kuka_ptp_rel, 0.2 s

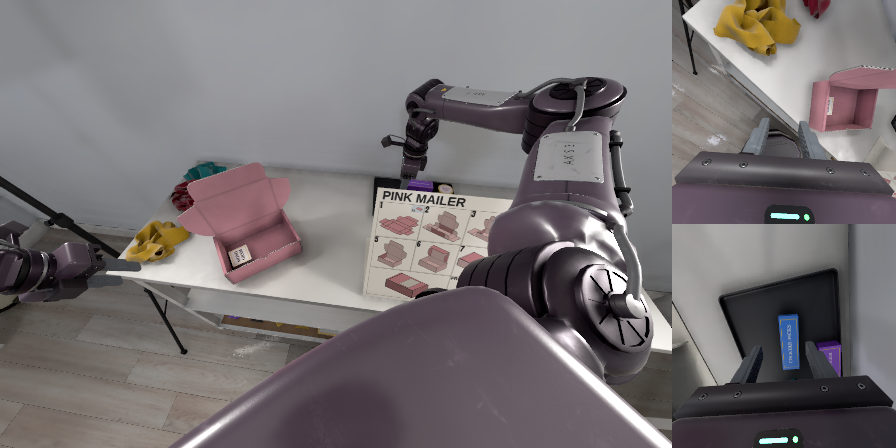R joints 111 67 -131 69 -72 16 -130, 476 -547 82, 0 1 -100, 67 -74 -1, 60. L joints 87 63 -83 100 -70 9 -51, 536 229 166, 22 -38 -90, -5 -93 37, 41. Torso joints 690. Base. Head -33 53. Camera 118 -42 613, 51 -33 -80, -54 -84 0

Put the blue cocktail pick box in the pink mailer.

R: PTP_REL {A1 -0.43, A2 0.02, A3 -0.51, A4 -3.12, A5 -0.27, A6 1.04, A7 -2.26}
L: PTP_REL {A1 -0.01, A2 -0.03, A3 -0.01, A4 -0.07, A5 0.00, A6 0.02, A7 -0.04}
